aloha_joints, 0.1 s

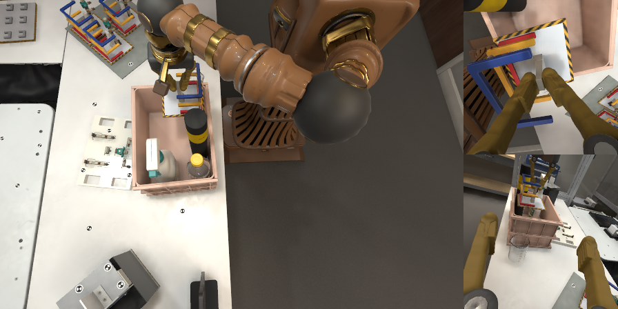R joints 136 53 31 125 49 -34 42, 408 -86 302, 15 98 -12, 99 -15 3, 100. L joints 139 43 48 105 121 79 139, 444 251 266, 0 0 -100, 100 6 0, 7. Torso joints 378. Camera 381 576 786, -11 -26 -96, -99 6 9
[2.433, 0.758, 0.843, 1.835, 2.117, 1.374, 2.434, 0.07, 2.369, 0.929, 0.544, 2.176, 0.855, -0.585, 0.725, 1.00, 0.378]

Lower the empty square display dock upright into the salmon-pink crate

[2.409, 0.762, 0.827, 1.857, 2.091, 1.333, 2.446, 0.00, 2.369, 0.929, 0.544, 2.176, 0.855, -0.585, 0.724, 1.00, 0.378]
